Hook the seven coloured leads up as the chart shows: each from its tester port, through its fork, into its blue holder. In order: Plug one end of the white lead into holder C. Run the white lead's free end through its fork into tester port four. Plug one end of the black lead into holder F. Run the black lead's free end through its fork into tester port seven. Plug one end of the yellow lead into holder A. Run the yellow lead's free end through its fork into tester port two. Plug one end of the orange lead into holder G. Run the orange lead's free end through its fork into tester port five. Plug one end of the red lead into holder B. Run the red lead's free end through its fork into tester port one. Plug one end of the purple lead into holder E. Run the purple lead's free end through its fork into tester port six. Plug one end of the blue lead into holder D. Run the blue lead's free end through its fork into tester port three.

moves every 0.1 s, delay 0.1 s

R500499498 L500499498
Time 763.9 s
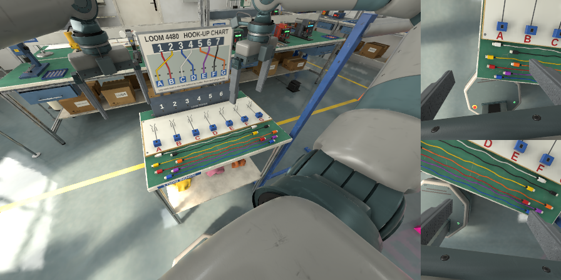C548 R532571366500600500581500559128e611502334 L428573350500600500581500559128e384519279 E463548

R500497498 L500498498
R500493498e498494501 L500494498e502496502
R500488499e498488502 L500488498e501490502
R500482499e498482502 L500481498e501483502
R500476498e498477502 L500476498e501479502
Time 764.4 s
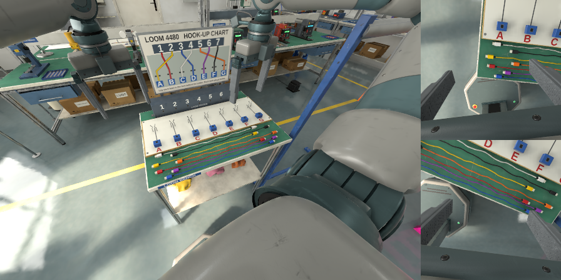C548 R532570366500600500581500559128e611502334 L428572350500600500581500559128e384518279 E463548

R500471498e498473501 L500471499e502475502
R499465498e498470500 L500466499e503471502
R500466498e497470500 L500466498e503471501
R500470498e498472501 L500470498e502474501
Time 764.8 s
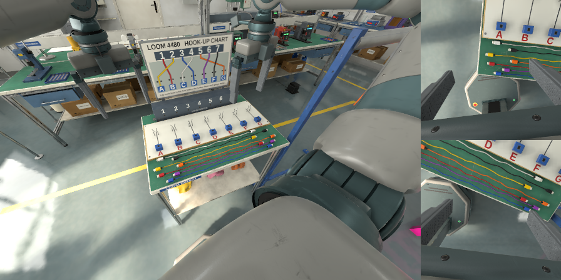C548 R532570366500600500581500559128e611502334 L428572350500600500581500559128e384518279 E463548

R500473498e498473501 L499473498e501475501
R500474499e498474502 L499474499e501476502
R500473499e498473502 L499473499e501475502
R500472498e498472502 L500472498e501474502
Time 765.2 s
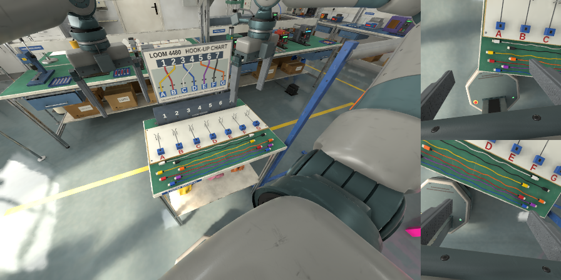C548 R532569367500600500581500559128e610501333 L428571350500600500581500559128e384517279 E463548

R500471498e498472501 L500472498e501473501
R500473498e498473501 L500473498e501475501
R500473498e498474501 L500473498e502475502
R500472498e498474501 L500473498e502476502
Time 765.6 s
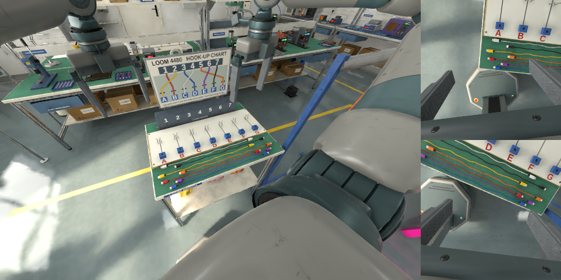C548 R532569366500600500581500559128e610502333 L428571350500600500581500559128e384518278 E463548

R499474498e498475502 L500474498e501476502
R499473498e498474502 L500473498e501476502
R500474498e498474502 L500474498e501476502
R500473498e498473501 L499474498e501475502
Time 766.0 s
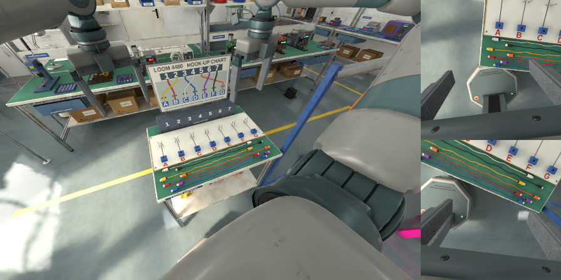C548 R532569366500600500581500559128e610501333 L428571350500600500581500559128e384517278 E463548

R500473498e498473501 L499474498e502475502
R500473498e498474502 L500473498e502476502
R500474498e498474502 L500474498e502476502
R500476498e499476503 L500476498e501477502
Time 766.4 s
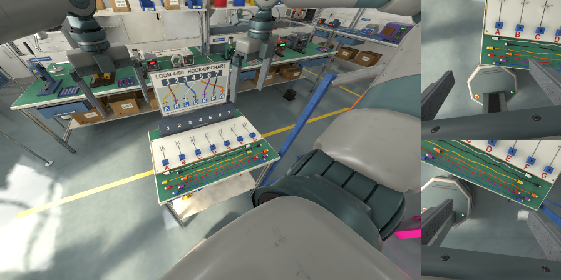C548 R532569366500600500581500559128e610502333 L428571350500600500581500559128e384518278 E463548

R500481498e499478503 L500481498e500480502
R500487498e498485503 L500487498e500487502
hold
hold
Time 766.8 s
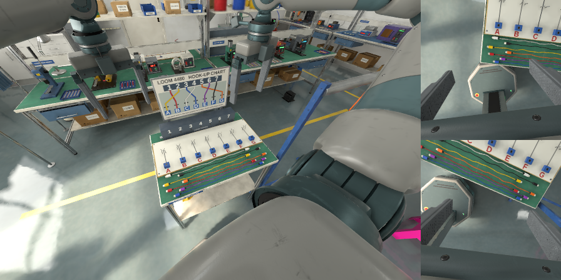C548 R532571366500600500581500559128e611503334 L428573350500600500581500559128e384519279 E463548

hold
hold
R499498498
R498500497500502502500
R495502496499504504500
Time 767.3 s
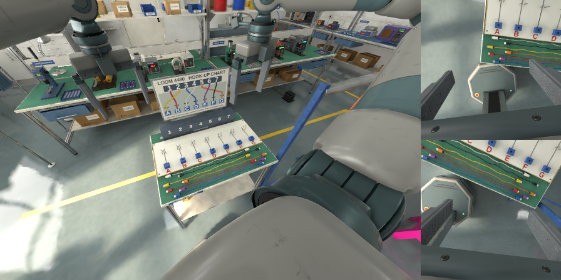C548 R532571366500600500581500559128e611503334 L428573350500600500581500559128e384519278 E463548

R491505495497506506500
R487508494495509508500e503509503
R483511492493512511500e505512503
R479513490492515514500e507517503
